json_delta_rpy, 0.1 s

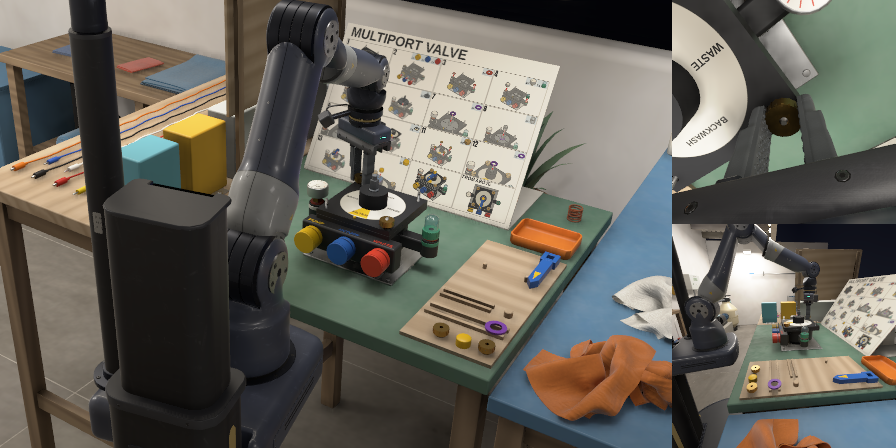R 559 -35 120, 0 0 -100, 52 85 0, 24. Base. Camera -966 -470 870, 84 27 -48, 32 -95 4

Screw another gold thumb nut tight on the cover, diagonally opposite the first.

{"arm": {"rotation": {"roll": 0.0, "pitch": 0.0, "yaw": -12.4}, "grip": 0.00}}
